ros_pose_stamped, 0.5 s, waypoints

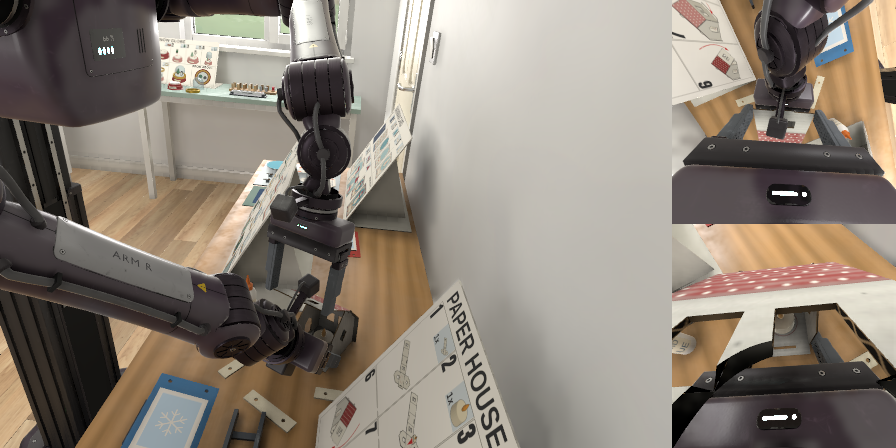R 474 -82 756, 24 66 -71, 94 -35 0, 73. L 456 -131 908, -7 -19 -98, -94 35 0, 88. Base. Camera 567 -612 1280, -12 88 -46, 98 18 8
right_pose: {position: {x: 0.4744, y: -0.0825, z: 0.7559}, orientation: {x: -0.760, y: -0.527, z: -0.312, w: 0.218}}
right_gripper: {position: 0.0734}
left_pose: {position: {x: 0.4563, y: -0.1312, z: 0.9085}, orientation: {x: 0.568, y: -0.817, z: 0.058, w: 0.085}}
left_gripper: {position: 0.0877}
base: {forward: 0.0000, left: 0.0000, turn_left: 0.000}

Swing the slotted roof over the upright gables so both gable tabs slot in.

right_pose: {position: {x: 0.4743, y: -0.0827, z: 0.7560}, orientation: {x: -0.759, y: -0.528, z: -0.311, w: 0.218}}
right_gripper: {position: 0.0714}
left_pose: {position: {x: 0.4519, y: -0.1417, z: 0.8911}, orientation: {x: 0.567, y: -0.817, z: 0.058, w: 0.086}}
left_gripper: {position: 0.0863}
base: {forward: -0.0002, left: 0.0001, turn_left: 0.000}
